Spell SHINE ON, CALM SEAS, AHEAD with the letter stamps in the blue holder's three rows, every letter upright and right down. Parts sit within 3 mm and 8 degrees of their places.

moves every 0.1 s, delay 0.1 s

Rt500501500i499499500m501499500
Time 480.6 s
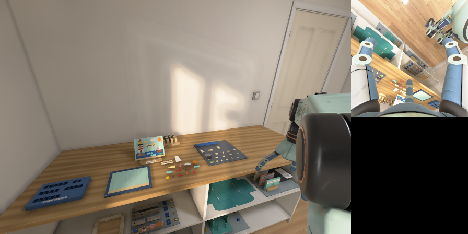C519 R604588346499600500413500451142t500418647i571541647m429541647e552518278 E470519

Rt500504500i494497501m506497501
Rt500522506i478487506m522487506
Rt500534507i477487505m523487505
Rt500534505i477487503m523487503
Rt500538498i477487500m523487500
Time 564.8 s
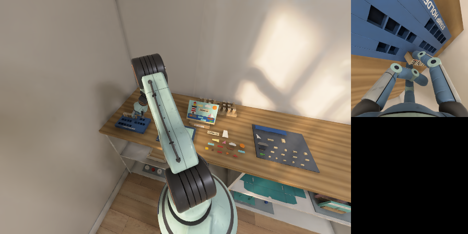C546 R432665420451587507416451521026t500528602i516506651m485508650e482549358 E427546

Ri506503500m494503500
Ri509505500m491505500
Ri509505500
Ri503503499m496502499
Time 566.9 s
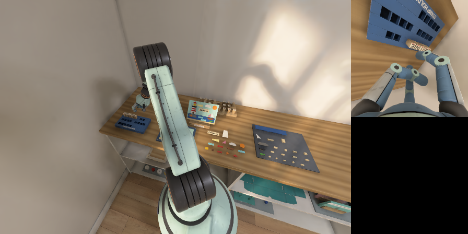C546 R444648422454588511420453537035t500529602i521512646m479512647e491536351 E427546

R559482512493523495500
R560483513493525495500
R560485513493526495500
R560485513494527495500
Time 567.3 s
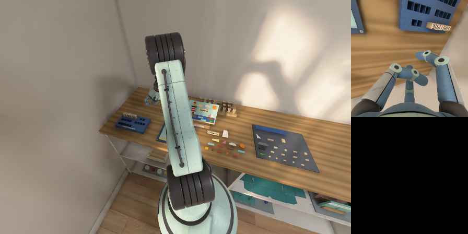C546 R470640428465592517436463567035t500528602i521512646m479512647e500531348 E427546

R561486514494528494500
R561487514495528494500
R561489514496529494500
R561491513496530494500
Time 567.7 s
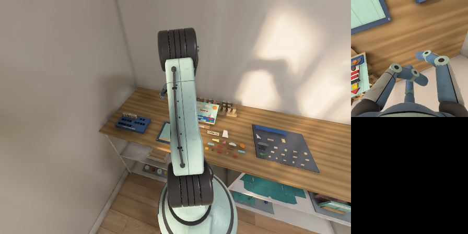C546 R497635434479596521467473591035t500529602i521512646m479512647e509529348 E427546

R561493513497531493500
R560494514498531493500
R560495514500531493500
R561497514501531492500
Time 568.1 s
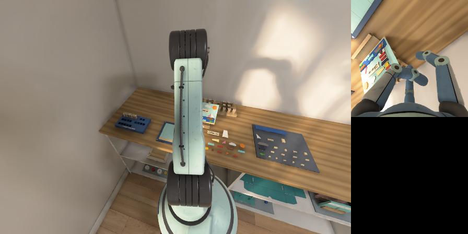C546 R524631439498598522509479597035t500528602i521512646m479512647e516531350 E427546

R561500514502531492500
R561503514503530493500
R560505514504529493500
R560507514505529492500
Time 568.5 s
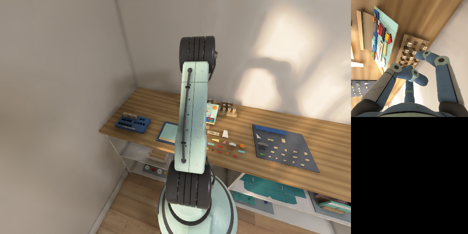C546 R548631444516597521545474585035t500529602i521512646m479512647e522536354 E427546

R560510514506529492500
R560514515507527492500
R559519514508525492500
R557522513509523492500
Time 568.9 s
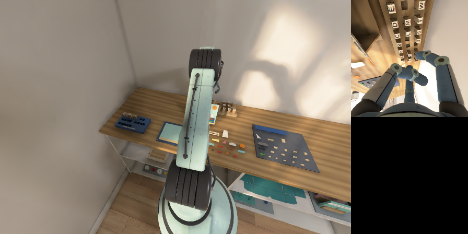C546 R575635450534592517573462557035t500528602i521512646m479512647e531547362 E427546

R554525513509522492500
R550527512509519492500
R543524510509515493500
R533518508508511495500
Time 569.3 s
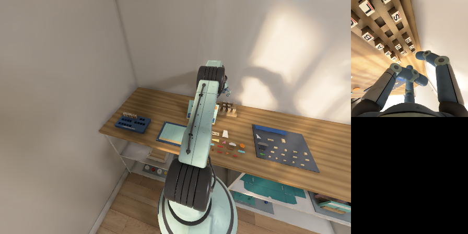C546 R600645455549586514582449525035t500528602i521512646m479512647e540566368 E427546

R523513506506507497500
R514509504504504497500
R506504502
hold
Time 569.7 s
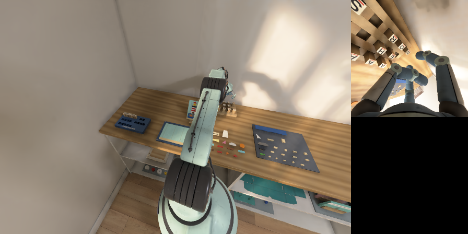C546 R611651458556582515581443510035t500528602i521512646m479512647e545577370 E427546

hold
hold
hold
hold
R499505500
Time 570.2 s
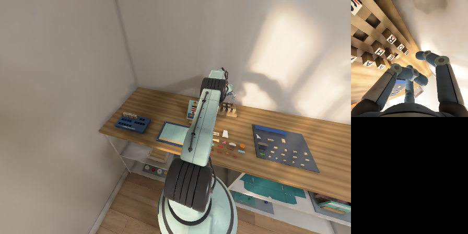C546 R611651458556581516581442510035t500528602i521512646m479512647e545577370 E427546

R499511501500500501500
R499520501
R500526500500499501500
R500527500
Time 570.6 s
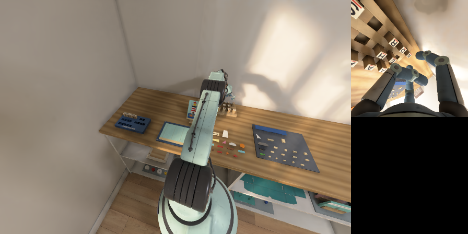C546 R611655458555582516581443510035t500529602i521512646m479512647e545580371 E427546

R500524500
R500518500
R500512500
R500506500
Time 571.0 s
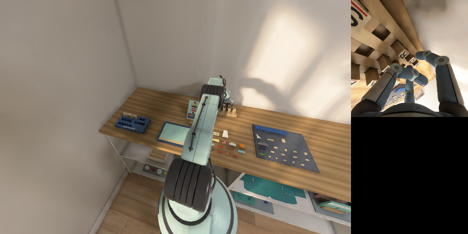C546 R611666458555582516582443511035t500528602i521512646m479512647e546587372 E427546

hold
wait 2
Ri496498501m504498501
hold
hold
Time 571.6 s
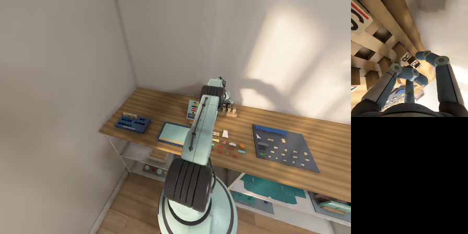C546 R611667458555582516582443511033t500528602i520511647m480512648e546588372 E427546

Ri496498501m504498501
Rm504498500
Ri496498500m503498500
R500501500i496498500m503498500
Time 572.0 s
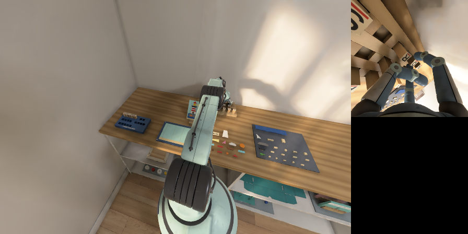C546 R611667458555582516582443511029t500529602i517510648m483510649e546587372 E427546

Ri496498500m504498500
hold
Ri495498500
hold
hold
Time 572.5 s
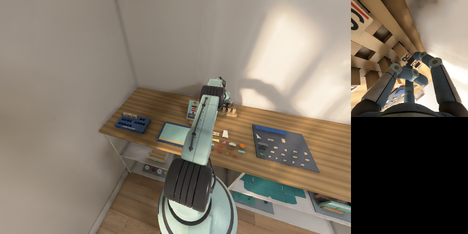C546 R611667458555582516582443511027t500528602i516509650m484508650e546588372 E427546

R500495500
R500488500
R500476500
R496466500499498501500
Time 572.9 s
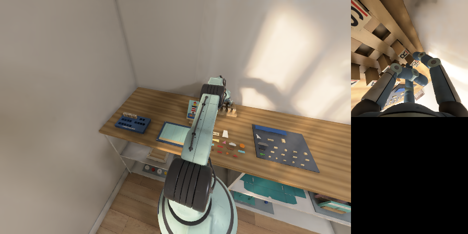C546 R611662458555582516582443511027t500528603i515508650m483508650e546583371 E427546

R481464501496492503500
R464469503493485504500
R449480504490479505500
R439491504488475506500
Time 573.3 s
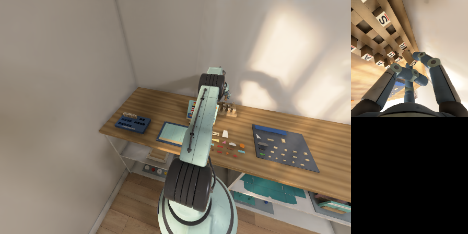C546 R596649459547586519580450533027t500529602i515508650m483508650e540569370 E427546

R435497505488472507500
R436499505488470507500
R436500504489469508500
R435501503491467508500
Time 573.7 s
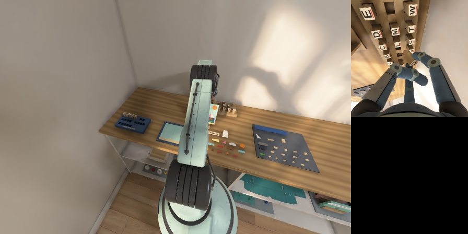C546 R572648461532593520564463567027t500528602i515508650m483508650e532562369 E427546

R435500501492465508500
R436500498493464508500
R436500495495464509500
R436501492496463509500
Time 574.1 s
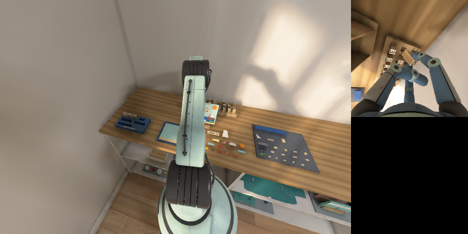C546 R539648460507598521518478596027t500528602i515508650m483508650e522556368 E427546

R437501489498463509500
R438500486499463509500
R438500482500464510500
R439501479502465510500
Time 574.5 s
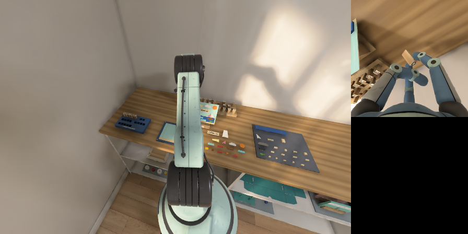C546 R511648454484597517467479592027t500528602i515507650m483508650e515551366 E427546

R441502475503465510500
R442501472504466510500
R444501470505469510500
R444501468505470511500
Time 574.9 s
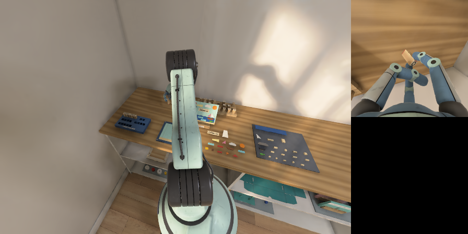C546 R488648444466593511434468568027t500528602i515507650m483508650e509547363 E427546

R445501467506471510500
R445501466507472510500
R446501467507475510500
R449501469506478509500
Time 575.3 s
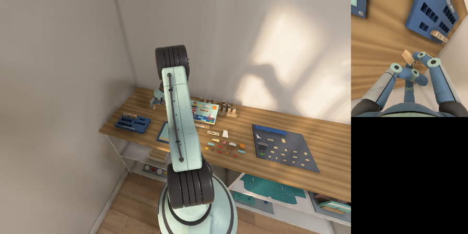C546 R464648429450587502418452532027t500528602i515507650m483508650e501543359 E427546

R456501473505481507500
R464500479504485505500
R476500485503491504500
R486500491502495503500
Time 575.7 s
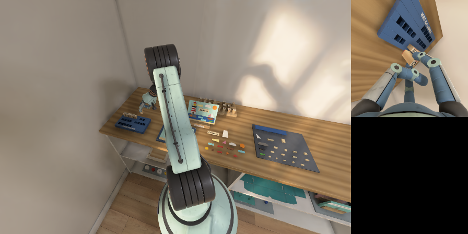C546 R445649418443582495418443506027t500528602i515507650m483508650e494542357 E427546

R494500496
R498500499500499500500
hold
hold
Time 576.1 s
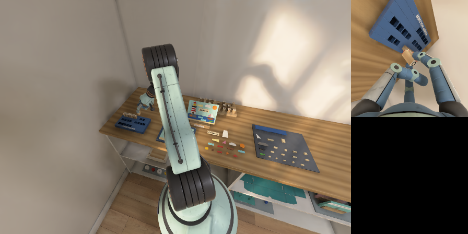C546 R443648416442581494419442503027t500529602i515507650m483508650e492541356 E427546

R500504500499502500500
R500508500499504500500
R500512500499507499500
R500516499499509498500
